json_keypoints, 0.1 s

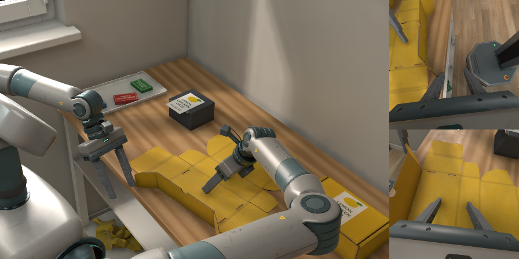R 660 -1 19, 0 50 -87, 100 -1 0, 80. L 438 168 29, -1 -50 -87, -100 1 0, 61. Base. Camera -234 -704 1034, 60 54 -59, 68 -73 3
{"right": {"points": [659.8, -60.8, 122.8, 610.2, -0.2, 18.9, 710.6, -1.0, 19.0]}, "left": {"points": [438.5, 227.7, 132.4, 397.3, 167.8, 28.8, 477.9, 167.3, 28.4]}, "base": [0.0, 0.0, 0.000]}

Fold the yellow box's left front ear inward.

{"right": {"points": [658.7, -58.7, 111.4, 608.0, 1.0, 7.2, 710.1, 0.5, 7.2]}, "left": {"points": [476.4, 240.2, 127.7, 435.7, 180.3, 23.9, 516.3, 179.9, 23.9]}}
